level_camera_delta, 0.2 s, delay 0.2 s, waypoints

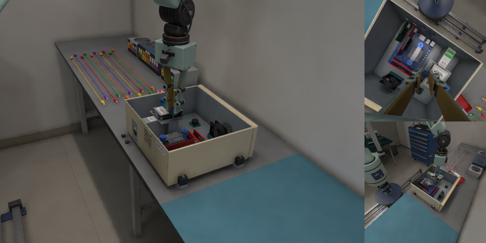R -7 546 1007, 0 100 0, -81 0 58, 21. Base. Camera 1512, 2 52 85, 100 -5 0

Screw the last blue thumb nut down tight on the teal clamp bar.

R502500501500575500493 B500499500
